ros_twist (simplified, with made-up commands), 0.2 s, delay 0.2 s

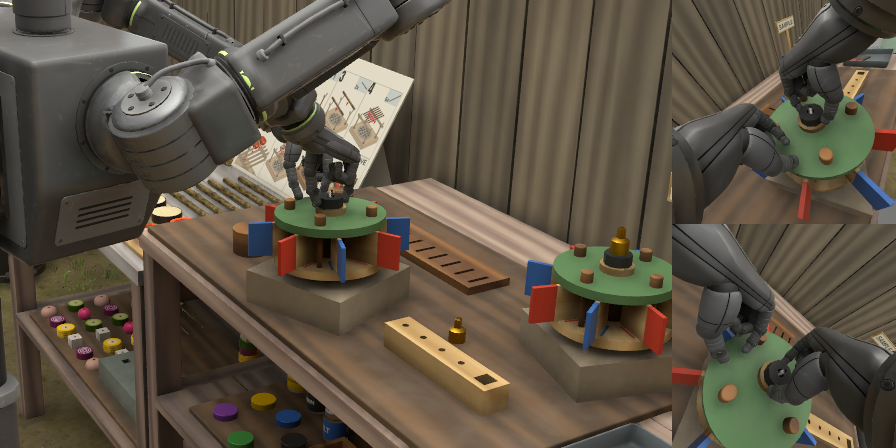R 464 -40 170, 0 0 -100, 96 -28 0, 20, tips 12 16 104, 12 61 105, 5 38 53, -8 35 47, -18 35 43. L 476 21 157, -28 -32 -91, -75 67 0, 9, tips 13 -24 104, 13 -54 105, 5 -37 63, -8 -34 56, -18 -33 50. Base. Camera -557 -1137 705, 64 68 -36, 74 -68 3

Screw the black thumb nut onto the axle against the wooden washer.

right_twist: {linear: {x: -0.003, y: -0.001, z: -0.002}, angular: {x: -0.01, y: 0.01, z: 2.13}}
right_gripper: {position: 0.030}
right_thumb: {thumb_x: 0.001, thumb_y: -0.022, thumb_z: 0.000}
right_index: {index_x: -0.001, index_y: 0.025, index_z: 0.001}
right_middle: {middle_x: 0.000, middle_y: 0.002, middle_z: 0.023}
right_ring: {ring_x: 0.001, ring_y: -0.003, ring_z: 0.016}
right_little: {little_x: -0.001, little_y: -0.005, little_z: 0.020}
left_twist: {linear: {x: -0.001, y: -0.003, z: 0.000}, angular: {x: 0.00, y: 0.00, z: 0.00}}
left_gripper: {position: 0.010}
left_thumb: {thumb_x: 0.000, thumb_y: 0.000, thumb_z: 0.000}
left_index: {index_x: 0.000, index_y: 0.000, index_z: 0.000}
left_middle: {middle_x: 0.000, middle_y: 0.000, middle_z: 0.000}
left_ring: {ring_x: 0.000, ring_y: 0.000, ring_z: 0.000}
left_little: {little_x: 0.000, little_y: 0.000, little_z: 0.000}
cmd_vel: {linear: {x: 0.000, y: 0.000}, angular: {z: 0.00}}
